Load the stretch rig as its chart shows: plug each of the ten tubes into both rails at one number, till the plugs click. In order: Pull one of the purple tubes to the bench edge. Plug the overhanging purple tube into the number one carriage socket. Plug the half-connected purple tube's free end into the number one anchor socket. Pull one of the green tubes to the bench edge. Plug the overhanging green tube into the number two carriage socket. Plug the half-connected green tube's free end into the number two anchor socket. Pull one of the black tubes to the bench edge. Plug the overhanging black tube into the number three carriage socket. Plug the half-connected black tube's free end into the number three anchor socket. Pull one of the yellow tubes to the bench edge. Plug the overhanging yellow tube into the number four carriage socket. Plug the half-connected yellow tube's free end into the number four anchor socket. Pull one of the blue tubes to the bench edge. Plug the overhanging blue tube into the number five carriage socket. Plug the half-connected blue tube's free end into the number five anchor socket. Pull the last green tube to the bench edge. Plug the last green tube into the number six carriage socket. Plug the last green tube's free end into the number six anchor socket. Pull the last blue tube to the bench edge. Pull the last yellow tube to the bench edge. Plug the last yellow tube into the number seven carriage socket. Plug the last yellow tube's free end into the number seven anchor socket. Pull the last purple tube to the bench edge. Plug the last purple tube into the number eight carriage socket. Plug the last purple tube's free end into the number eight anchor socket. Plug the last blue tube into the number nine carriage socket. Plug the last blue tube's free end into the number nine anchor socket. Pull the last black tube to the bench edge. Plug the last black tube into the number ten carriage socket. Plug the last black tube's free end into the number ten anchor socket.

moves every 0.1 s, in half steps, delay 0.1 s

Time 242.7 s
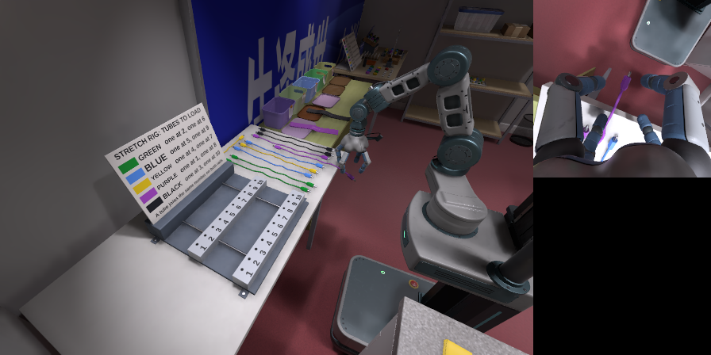C541 R600671469508600496425503434077t500454658i550500658m500551658r451500658e636556439

R496500504498514494500t500513499i487500499m500487499r513500499
R496500504498516492500t500513499i487500499m500487499r513500499
R496498504498516492500t500511500i487500500m500487500r513500500
R494498502498514492500t500505500i488500500m500488500r511500500
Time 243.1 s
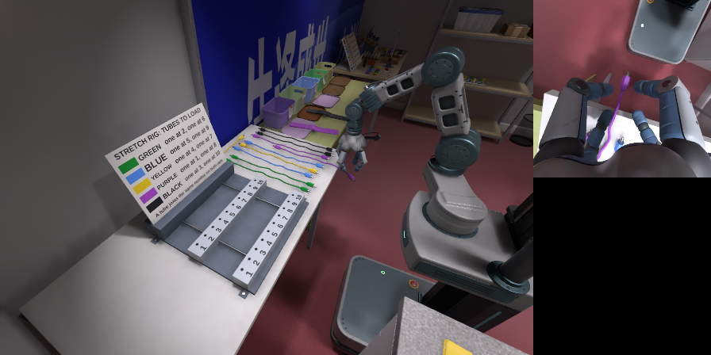C541 R599671469512599494419506442050t500469657i537500657m500537657r465500657e634557440

R496500502498514492500t500503500i495500500m500495500r505500500
R496500502498516492500i495500500m500494500r504500500
R496500502498516492500t500505499i495500498m500494498r505500498
R494498502498514492500t500501500i497500500m500497500r502500500
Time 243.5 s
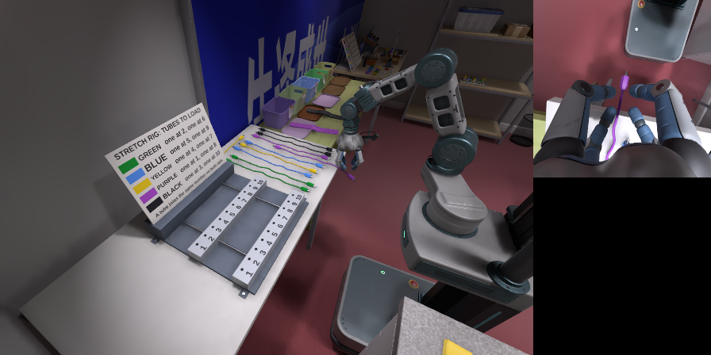C541 R598671470517598491413510451036t500473657i528500658m500528658r473500657e630558442

R496498502500514490500
R496500504500514490500
R496500504500516492500
R496500502500516492500
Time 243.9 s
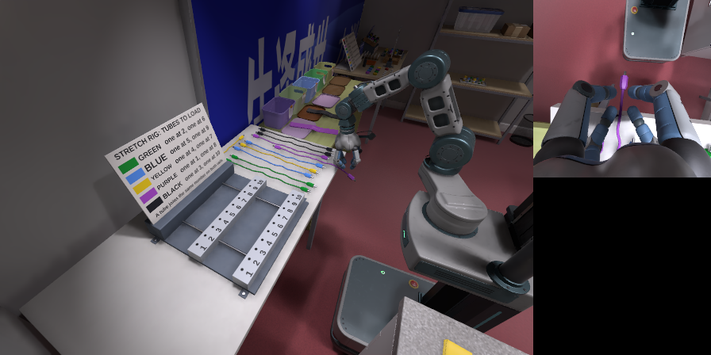C541 R598670470522597488409516462033t500474657i526500658m500526658r474500657e626560444

R494500502500514490500
R496500502500514490500
R496500502500512494500
R500500502500506496500
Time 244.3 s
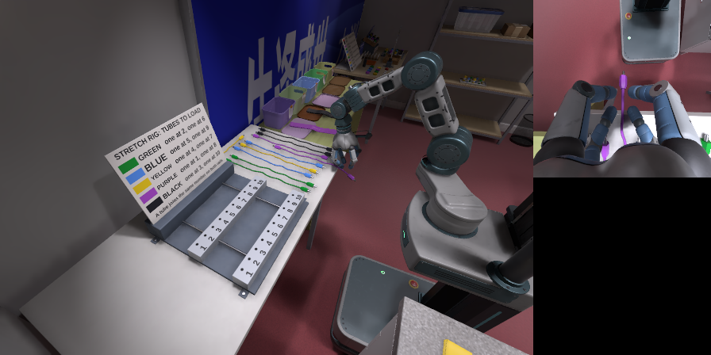C541 R597670471527595486407521470033t500474657i526500658m500526658r474500657e622562445

hold
hold
hold
R506518496
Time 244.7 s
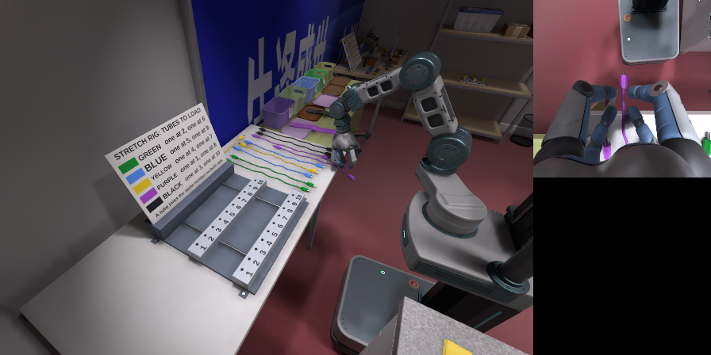C541 R597670471527595485407523472033t500474657i526500658m500526658r474500657e621562445

R510536494
R510542494
R510536494
R510532494e500512506
